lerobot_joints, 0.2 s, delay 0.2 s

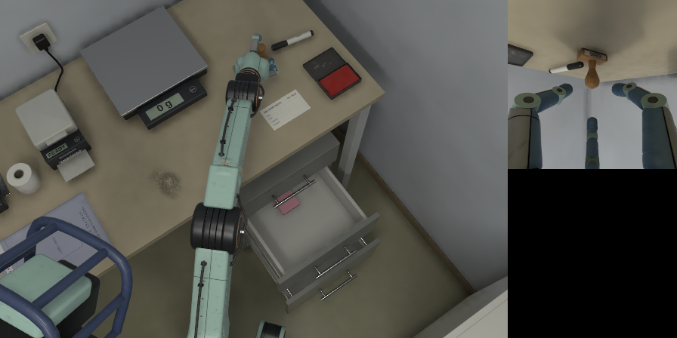R joints -3 34 56 -1 19 -60, 835 47 963, 85 5 -52, 20 88 42, 67, tips 0 -42 146, 36 21 147, -36 21 147. Torso joints 63. Camera -7 -185 2211, 37 13 -92, 20 -98 -6
{"j1.pos": -3.4, "j2.pos": 33.5, "j3.pos": 55.6, "j4.pos": -0.8, "j5.pos": 18.7, "j6.pos": -60.5, "grip.pos": 47, "thumb_x.pos": 0.0, "thumb_y.pos": -41.8, "thumb_z.pos": 146.5, "index_x.pos": 36.1, "index_y.pos": 20.5, "index_z.pos": 146.6, "middle_x.pos": -36.1, "middle_y.pos": 20.6, "middle_z.pos": 146.6, "t1.pos": 63.4}

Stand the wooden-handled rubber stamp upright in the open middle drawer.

{"j1.pos": -3.3, "j2.pos": 38.1, "j3.pos": 50.2, "j4.pos": -0.7, "j5.pos": 19.5, "j6.pos": -60.7, "grip.pos": 37, "thumb_x.pos": 0.0, "thumb_y.pos": -33.2, "thumb_z.pos": 146.5, "index_x.pos": 29.6, "index_y.pos": 17.3, "index_z.pos": 146.6, "middle_x.pos": -29.6, "middle_y.pos": 16.3, "middle_z.pos": 146.7, "t1.pos": 63.3}
